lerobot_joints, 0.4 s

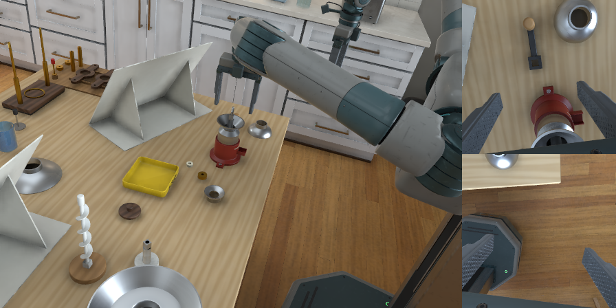R joints -19 126 19 131 115 -66 48, 419 -370 258, 0 0 -100, 0 -100 0, 128. L joints 101 -3 -111 67 -71 73 -12, 658 -115 142, 1 -4 -100, -98 -21 0, 108. Torso joints 652. Base. Camera 218 970 791, 29 -76 -59, -88 -45 14
{"right_j1.pos": -18.7, "right_j2.pos": 126.2, "right_j3.pos": 18.8, "right_j4.pos": 131.3, "right_j5.pos": 114.8, "right_j6.pos": -65.6, "right_j7.pos": 47.9, "right_grip.pos": 100, "left_j1.pos": 101.2, "left_j2.pos": -3.3, "left_j3.pos": -110.7, "left_j4.pos": 67.4, "left_j5.pos": -70.8, "left_j6.pos": 72.9, "left_j7.pos": -11.8, "left_grip.pos": 84, "t1.pos": 652.1, "forward.pos": 0.0, "left.pos": 0.0, "turn_left.pos": 0.0}

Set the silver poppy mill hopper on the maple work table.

{"right_j1.pos": -18.7, "right_j2.pos": 126.2, "right_j3.pos": 18.8, "right_j4.pos": 131.3, "right_j5.pos": 114.8, "right_j6.pos": -65.6, "right_j7.pos": 47.9, "right_grip.pos": 100, "left_j1.pos": 108.2, "left_j2.pos": 7.1, "left_j3.pos": -109.2, "left_j4.pos": 81.8, "left_j5.pos": -69.1, "left_j6.pos": 76.1, "left_j7.pos": -8.6, "left_grip.pos": 84, "t1.pos": 652.0, "forward.pos": 0.1, "left.pos": 0.1, "turn_left.pos": 0.0}
